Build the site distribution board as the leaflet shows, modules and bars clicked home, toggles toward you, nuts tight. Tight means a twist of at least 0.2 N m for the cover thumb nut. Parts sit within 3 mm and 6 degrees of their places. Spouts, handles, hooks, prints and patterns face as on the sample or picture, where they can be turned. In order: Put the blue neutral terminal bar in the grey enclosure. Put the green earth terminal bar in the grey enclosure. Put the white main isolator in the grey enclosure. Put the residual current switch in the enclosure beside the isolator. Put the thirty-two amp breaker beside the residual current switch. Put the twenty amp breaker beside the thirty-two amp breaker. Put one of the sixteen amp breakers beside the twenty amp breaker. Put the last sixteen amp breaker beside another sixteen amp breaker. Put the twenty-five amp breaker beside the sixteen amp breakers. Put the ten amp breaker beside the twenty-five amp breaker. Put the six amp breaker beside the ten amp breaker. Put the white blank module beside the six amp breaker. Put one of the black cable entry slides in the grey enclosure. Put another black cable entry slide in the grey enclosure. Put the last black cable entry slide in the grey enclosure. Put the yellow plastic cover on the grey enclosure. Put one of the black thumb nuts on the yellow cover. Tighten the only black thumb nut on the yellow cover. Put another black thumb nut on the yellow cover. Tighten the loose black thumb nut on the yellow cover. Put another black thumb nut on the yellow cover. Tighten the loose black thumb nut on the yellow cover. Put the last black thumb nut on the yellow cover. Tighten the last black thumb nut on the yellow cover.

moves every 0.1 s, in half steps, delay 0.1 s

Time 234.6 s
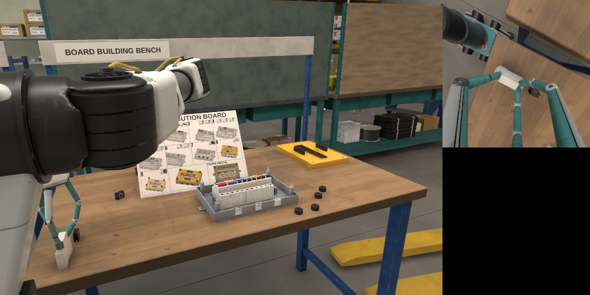C517 R399609418500600500472500596031t500457701i506509700m494509700e482516443

Ri482473488m518473488
Ri483470486m517470486
hold
hold
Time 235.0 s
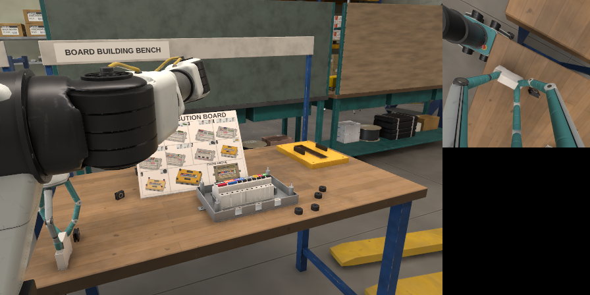C517 R399609418500600500472500596028t500451701i506502699m495502699e482516443

hold
hold
R502486498
R508474501500504498500
R525454510502514500500
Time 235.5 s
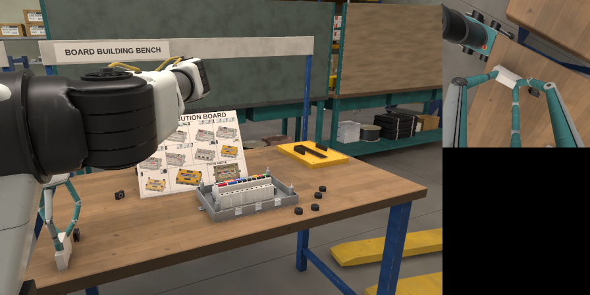C517 R400607418500600500472500596029t500449701i506501698m495501698e483516443

R547440522502528500500
R579436538502548500500
R609438551500566500500
R631444563500578500500
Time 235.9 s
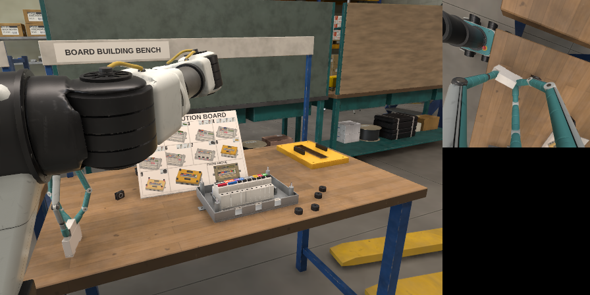C517 R410598424499600500493500600029t500449701i506501698m495501698e496512439

R644448569498586498500
R650452570500588498500e658490418
R652454573500590498500e647496410
R652456573500590498500e638502404
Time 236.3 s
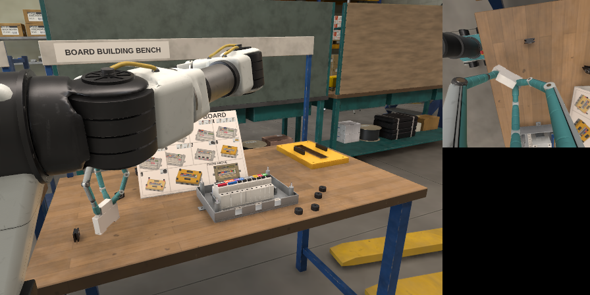C517 R433591435500600500539500592029t500449701i506501698m495501698e521510428

R652456571500592498500e624508402
R652456573500592498500
R652454573500590498500
R652454573500590498500
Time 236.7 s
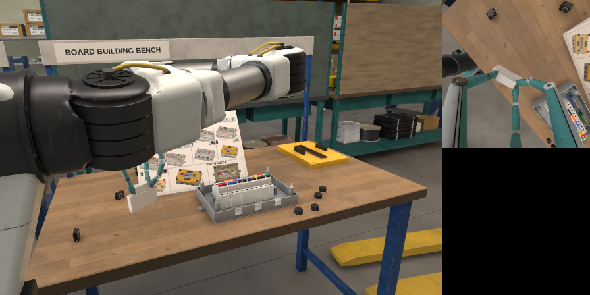C517 R457584447500600500578500562029t500449701i506501698m495501698e539512413

R652454573500590498500
R652456571500590498500
R652456573500590498500
R654460573502592498500
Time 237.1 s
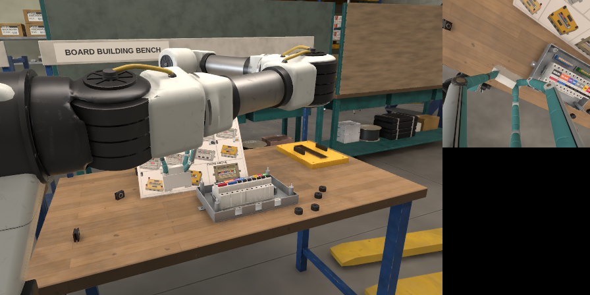C517 R481578459500600499598500518029t500449701i506501698m495501698e548514402

R656464573502592498500
R656470573502592498500
R656476573500592498500
R656482573500592498500
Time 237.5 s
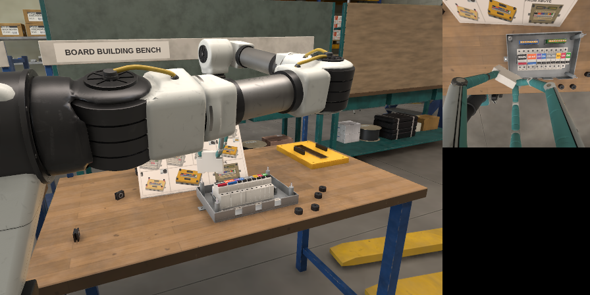C517 R506573471500600500595500468029t500449701i506501698m495501698e552516396

R656484573500592498500
R658484574502592498500e489490514
R654488573502592498500e481484525
R643502567503584496500e478484531
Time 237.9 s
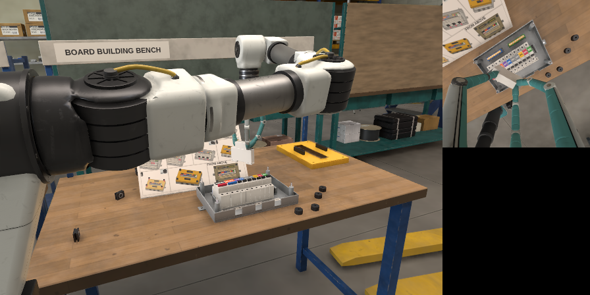C517 R530571483499600499568500427029t500449701i506501698m495501698e551515398

R624524558503574496500
R592560544503556496500
R562594529503538496500
R532616514
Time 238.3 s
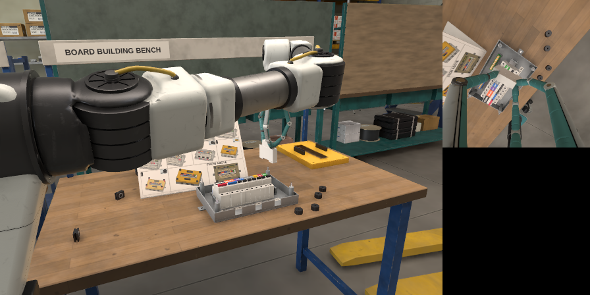C517 R547579492500600500539500408029t500449701i506501698m495501698e548515402

R515622505
R504602499
R501574496502502500500
R497540495
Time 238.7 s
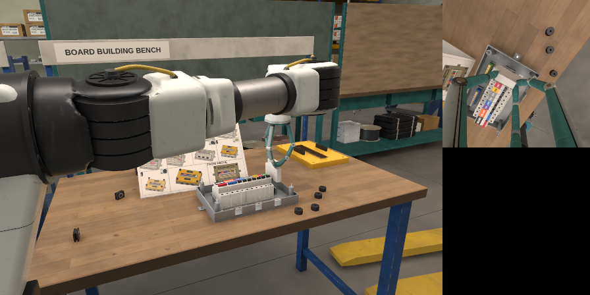C517 R550596493501600500535500406029t500449701i506501698m495501698e548518402

hold
R497504495
hold
hold
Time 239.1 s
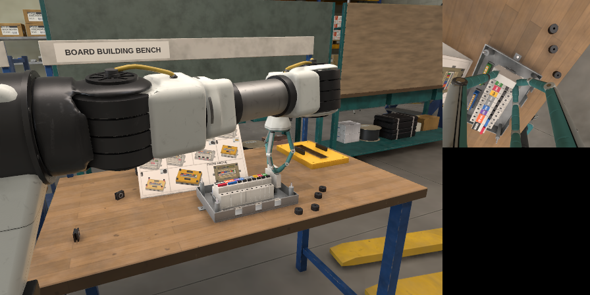C517 R549599493500600500535500406029t500449701i506501698m495501698e548519402

hold
hold
hold
hold
R497494495
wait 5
R497498495502500502500
R493500493503498505500
R491502490505498507500
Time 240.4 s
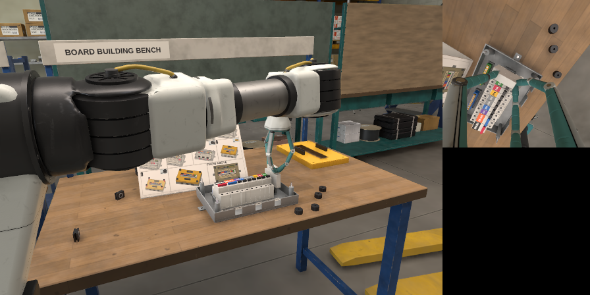C517 R549599493500600501535501406029t500449701i506501698m495501698e549519402

R493504491505498507500
R495508491505500505500
R497512493
R497512495
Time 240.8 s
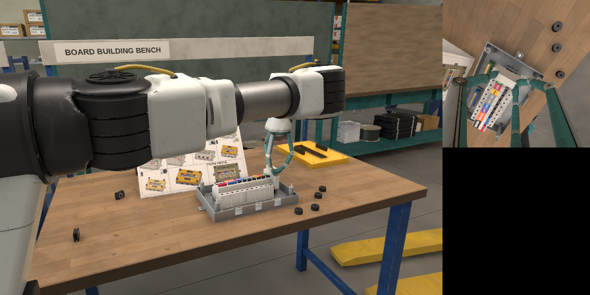C517 R548600492497600503535504407029t500449701i506501698m495501698e550520399

R497510495
R497506495
hold
hold
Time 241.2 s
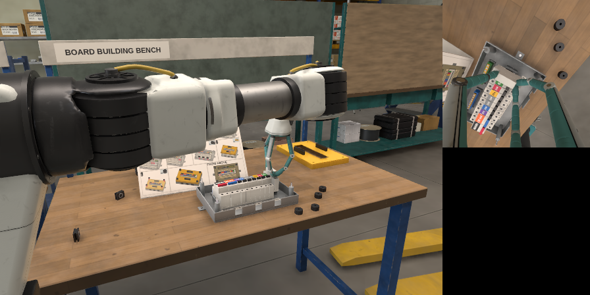C517 R548602492496600504535505407029t500449701i506501698m495501698e550520399

hold
hold
R498500498
R499504496
R497512495500500498500
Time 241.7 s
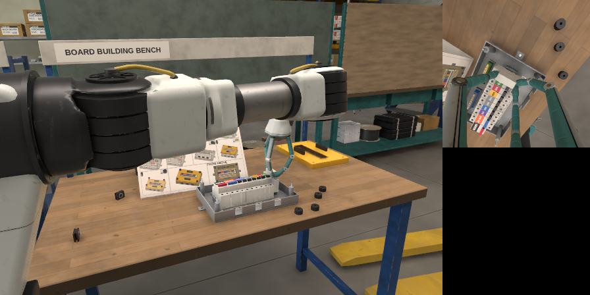C517 R548603492496600504535505407029t500449701i506501698m495501698e550520399

R497516495
R497516495
R497512495
hold
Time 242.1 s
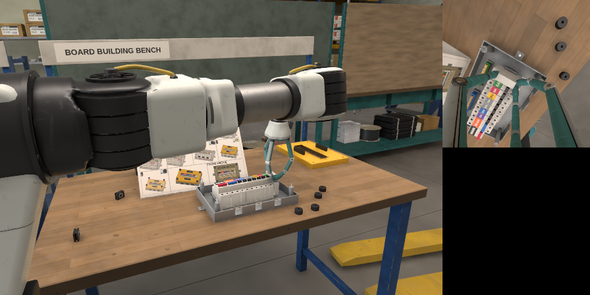C517 R548606492497600504535505407029t500449701i506501698m495501698e550521399

hold
R498498498
hold
hold
hold
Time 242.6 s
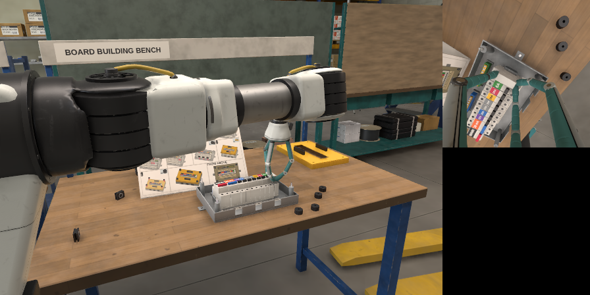C517 R548606492497600504535505407029t500449701i506501698m495501698e550521399

R499498496
R499500496
R499506496
R499512496
R497518495
R499522496
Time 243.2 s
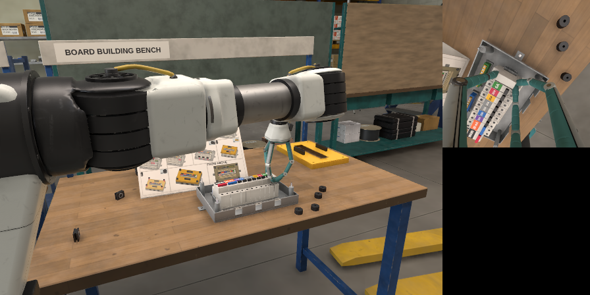C517 R548607492497600504535505407028t500449701i505501698m495501698e550521399

R499528496
R500530498i498502501m502502501
R500528498i496503502m503503502
Ri495502501m503502502
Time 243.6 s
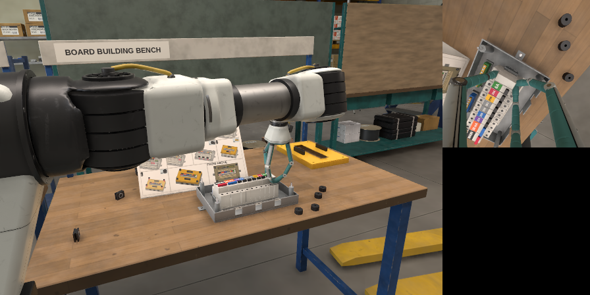C517 R547608493496600506535507407027t500452700i505504698m496504698e550521400

R504522490i493496500m504496500
R504514489i491490499m505489499
R504504490i489484497m505484497
R501494492
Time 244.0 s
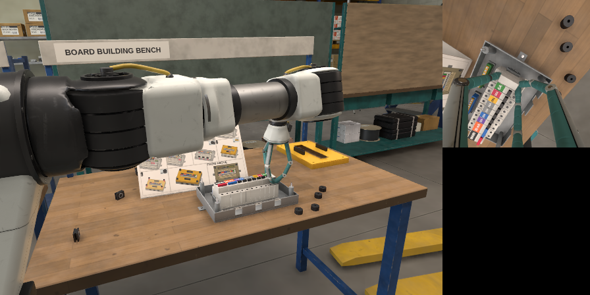C517 R547608493497600506535506407028t500455700i504507700m496507700e549521400

R501492494
R501492494
hold
R499492492i499492495m504492496
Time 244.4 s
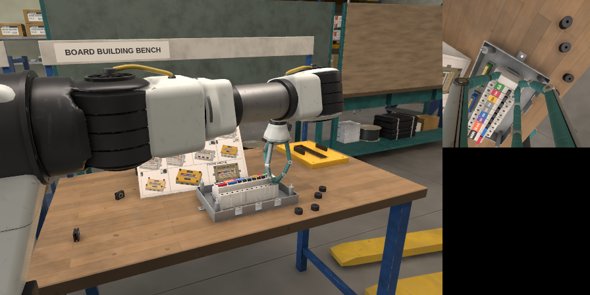C517 R547607493497600504536505407028t500454701i504506701m495506700e549521401

Ri503491495m506488493
Ri505489495m506486492
R501492492i501483493m507481491
Ri497479493m509477491
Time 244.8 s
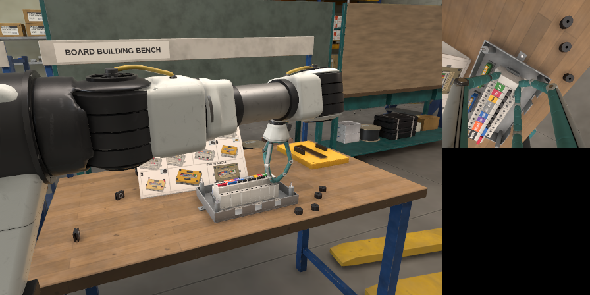C517 R547608493497600504536505407029t500454701i507506698m496506698e549521400

Rt500489500i512495497m493494496
Rt500467498i516499497m485500497
Rt500467497i515502497m487503496
Rt500470495i509512501m486511499
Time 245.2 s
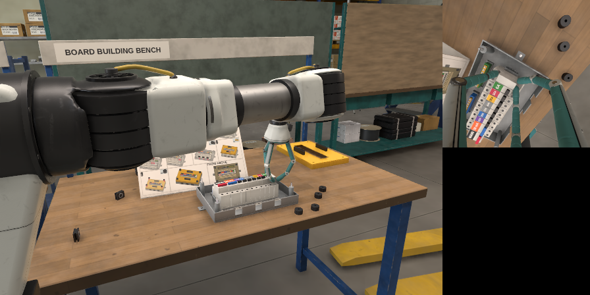C517 R548607492497600504535505407057t500430700i519503694m486504694e550521400

Rt500495500i500509504m490513503
Rt500508502i497505505m498506505
Rt500513502i495500503m503499504
Rt500509501m505495503
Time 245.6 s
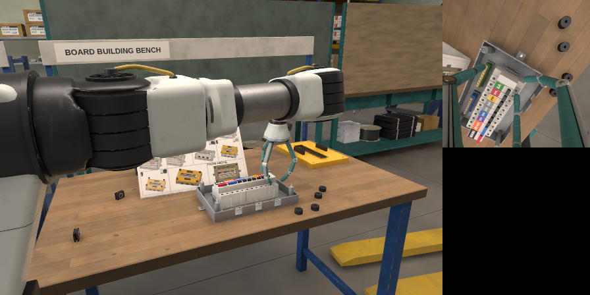C517 R547607493497600504535505407074t500422699i521513698m477516697e549521400

Ri499499501
hold
hold
Ri500499500
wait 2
R499482496
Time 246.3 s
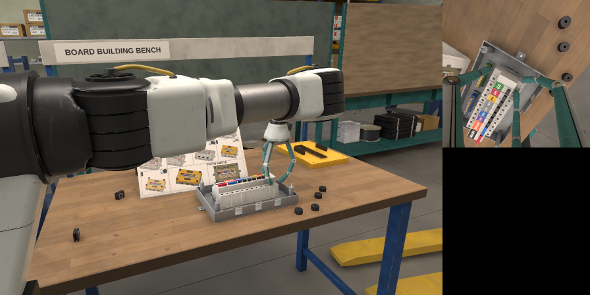C517 R547607493497600504535505407065t500428700i520511699m481511700e549521400

R497464495
R495432495
R489406492500496498500
R468396484500490498500
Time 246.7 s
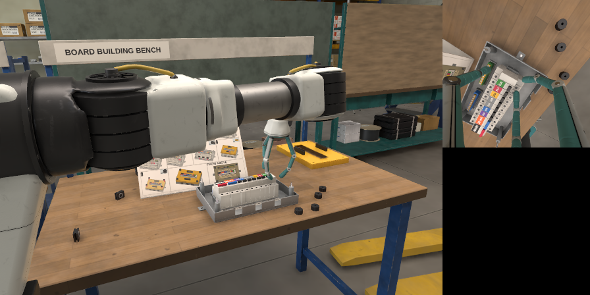C517 R547599493497600504536505407065t500428700i520511699m481511700e550520399

R441402476500482498500
R405432463500472498500
R377462450498464498500
R352488442498456498500
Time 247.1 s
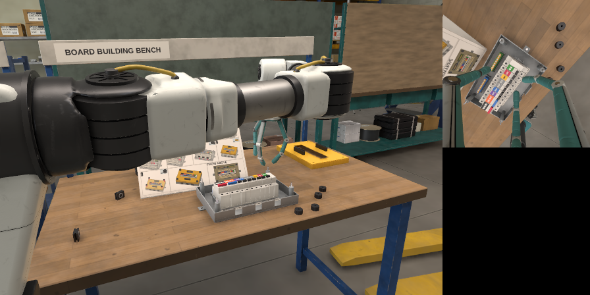C517 R535587488498600504547505412065t500428700i520511699m481511700e552518396

R340500438498452498500e500498498
R333506435498450498500e497494508
R333510433498450500500
R331514432498450500500
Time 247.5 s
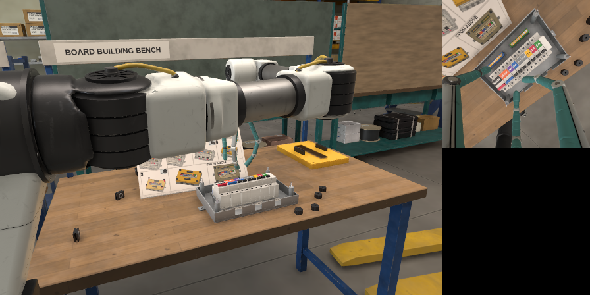C517 R510588479499600503569503427065t500428700i520511699m481511700e552518397

R331516434498450500500
R333520435498450500500
R333522435498450500500
R335526435498450500500
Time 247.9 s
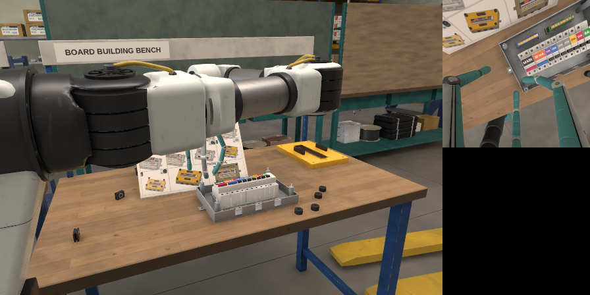C517 R484591469499600502586502448065t500428700i520511699m481511700e547518404

R335528435498450500500
R335530435498450500500
R335532435500450500500
R335532435500452500500e408468586
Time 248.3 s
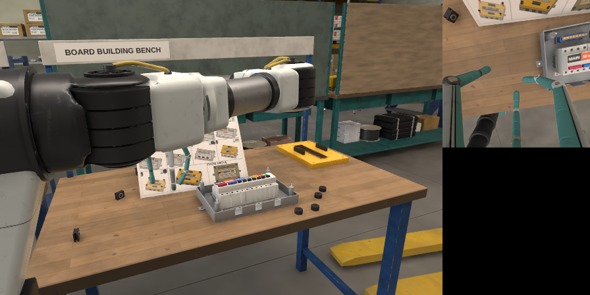C517 R458596460500600501596501473065t500428700i520511699m481511700e536519416

R335532435500452500500e394462585
R337530435498452500500
R337530433498450500500
R337532433498450500500
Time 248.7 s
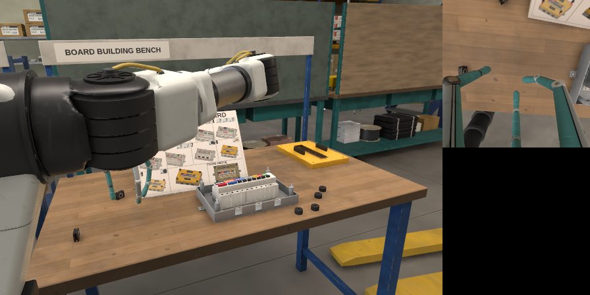C517 R432602450500600501600500499065t500428700i520511699m481511700e517514430

R339532436498450500500
R348530439500454500500e363512554
R363526446500460502500e371510541
R394518455500470502500
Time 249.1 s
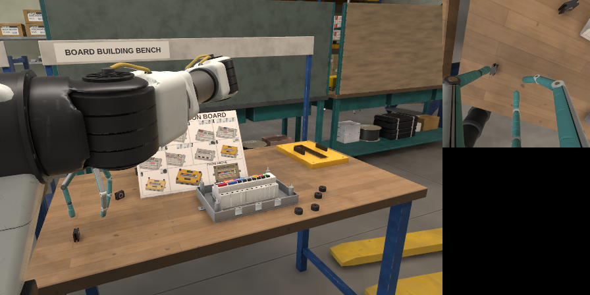C517 R408607441501600500597499525065t500428700i520511699m481511700e494515440

R426512469500478502500
R459506481
hold
R493500495
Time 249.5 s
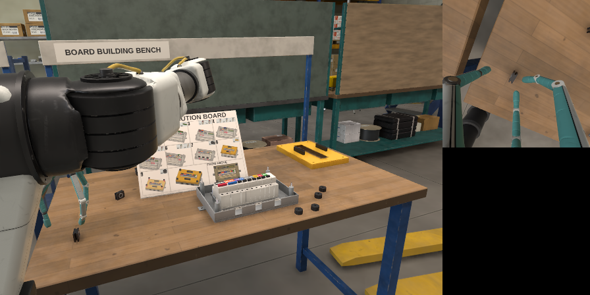C517 R399609437500600500594500534065t500428700i520511699m481511700e485516442

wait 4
R500498498
R500500498
hold
hold
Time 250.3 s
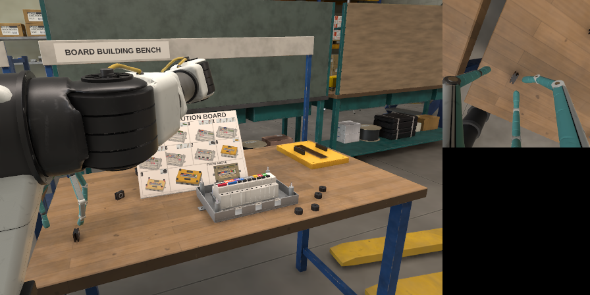C517 R399609437500600500594500534065t500428700i520511699m481511700e485516442

hold
Rt500514500i496498500m504497500
Rt500533500
Rt500532500m503498500
Rt500525500
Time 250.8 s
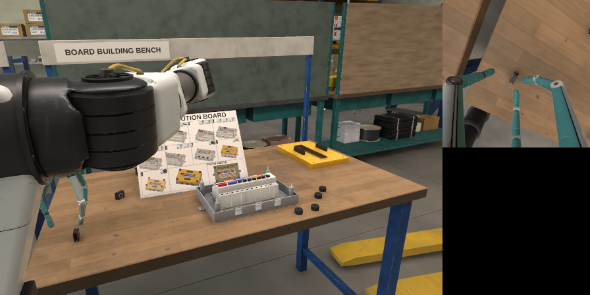C517 R399609437500600500594500534043t500453700i516509699m484509700e485517442

Rt500517500
hold
hold
hold
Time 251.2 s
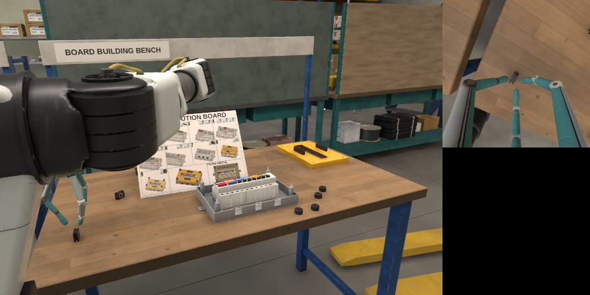C517 R399609437500600500594500534028t500475700i516509699m484509700e485517442

hold
R500502498
R500506498
R500516498
R501526496
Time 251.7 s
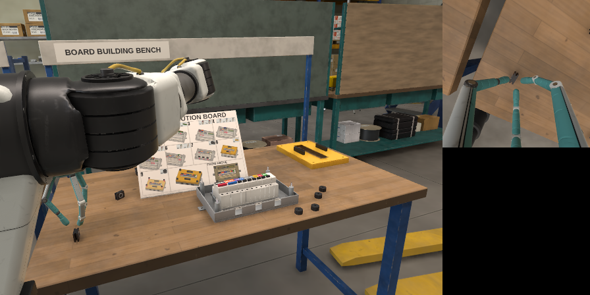C517 R399610437500600500594500534028t500476700i516509699m484509700e485517442

R499534496500500498500
R498538498
R496536497
R496530497500500500500
